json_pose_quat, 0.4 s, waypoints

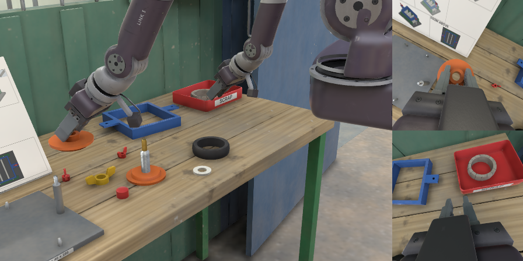R 554 -298 879, 68 -16 -72, -22 -98 0, 27. L 610 262 949, 68 8 -73, 12 -99 0, 35. Base. Camera -71 905 1312, 46 -80 -38, -87 -50 -1
{"right": {"position": [0.554, -0.298, 0.879], "rotation": [0.043, 0.922, -0.102, 0.371], "gripper": 0.027}, "left": {"position": [0.610, 0.262, 0.949], "rotation": [0.022, -0.928, -0.058, -0.368], "gripper": 0.035}, "base": [0.000, 0.000, 0.000]}

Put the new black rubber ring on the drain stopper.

{"right": {"position": [0.483, -0.166, 0.879], "rotation": [-0.008, 0.929, 0.028, 0.370]}, "left": {"position": [0.610, 0.262, 0.950], "gripper": 0.025}}
